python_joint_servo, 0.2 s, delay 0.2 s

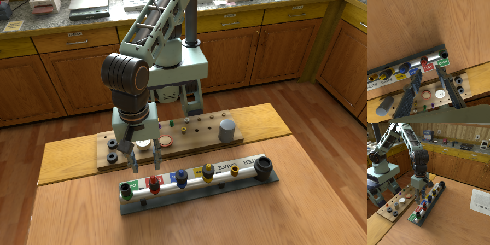R joints -13 43 -47 79 32 72 -33, 573 -157 152, 0 0 -100, -8 -100 0, 45. Torso joints 353. Base. Camera 976 -139 694, -69 15 -71, 23 97 -2
arm.servo_j([-0.219, 0.744, -0.822, 1.388, 0.552, 1.249, -0.567])
arm.gripper.move(0.045)
torso.move(0.353)
base.move(0.000, 0.000, 0.000)

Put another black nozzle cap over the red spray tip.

arm.servo_j([-0.182, 0.532, -0.838, 1.695, 0.439, 1.112, -1.020])
